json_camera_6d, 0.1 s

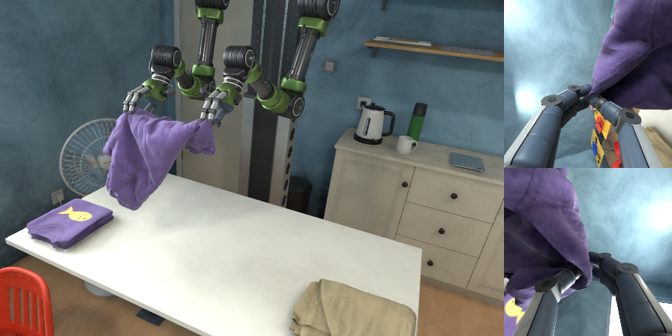R -359 -168 1084, -41 63 -66, -16 -76 -63, 0, tips 0 -6 146, 12 6 148, -12 6 147. L -116 -131 975, -37 63 -68, 5 74 67, 0, tips 0 6 145, 12 -3 147, -12 -4 146. Base. Camera 798, 7 -90 -42
{"right": {"position": [-0.359, -0.168, 1.084], "rotation": [0.899, 0.149, -0.413, -0.160, -0.764, -0.625], "gripper": 0.000, "thumb": [0.000, -0.006, 0.146], "index": [0.012, 0.006, 0.148], "middle": [-0.012, 0.006, 0.147]}, "left": {"position": [-0.116, -0.131, 0.975], "rotation": [-0.927, -0.217, 0.306, 0.046, 0.743, 0.668], "gripper": 0.000, "thumb": [0.000, 0.006, 0.145], "index": [0.012, -0.003, 0.147], "middle": [-0.012, -0.004, 0.146]}, "base": [0.000, 0.000, 0.000]}

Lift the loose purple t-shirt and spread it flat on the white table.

{"right": {"position": [-0.361, -0.136, 1.110], "rotation": [0.873, 0.027, -0.487, -0.295, -0.765, -0.572], "gripper": 0.000, "thumb": [0.000, 0.022, 0.129], "index": [0.012, -0.017, 0.135], "middle": [-0.012, -0.016, 0.135]}, "left": {"position": [-0.122, -0.134, 0.986], "rotation": [-0.951, -0.189, 0.247, 0.026, 0.744, 0.668], "gripper": 0.000, "thumb": [0.000, -0.021, 0.129], "index": [0.012, 0.020, 0.134], "middle": [-0.012, 0.016, 0.135]}, "base": [0.000, 0.000, 0.000]}
